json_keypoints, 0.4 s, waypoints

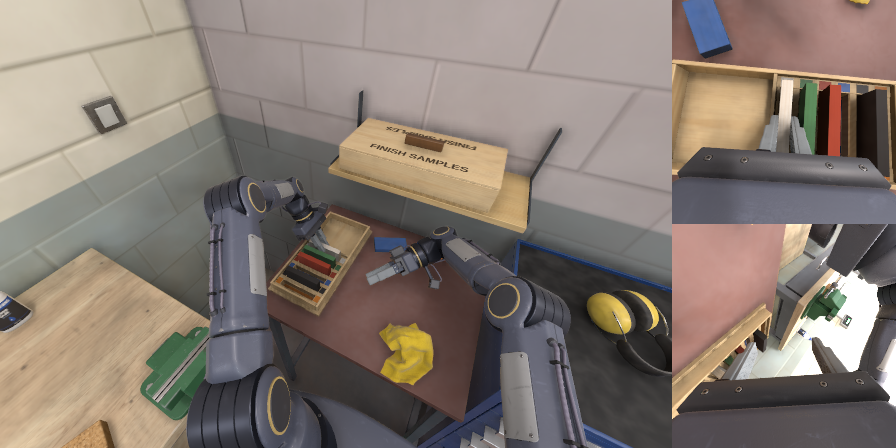R 476 166 133, -67 66 -34, -62 -25 74, 78. L 560 371 65, 0 -50 -86, -100 0 0, 15. Base. Camera 46 41 776, 62 34 -71, 48 -88 0
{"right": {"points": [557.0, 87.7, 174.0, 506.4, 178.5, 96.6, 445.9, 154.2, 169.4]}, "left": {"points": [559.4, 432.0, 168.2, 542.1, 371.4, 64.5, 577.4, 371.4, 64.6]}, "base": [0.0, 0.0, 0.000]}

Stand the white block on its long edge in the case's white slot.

{"right": {"points": [556.8, 87.5, 174.1, 506.3, 178.4, 96.8, 445.7, 153.9, 169.4]}, "left": {"points": [559.4, 431.9, 167.8, 534.5, 371.4, 64.1, 584.8, 371.4, 64.2]}}
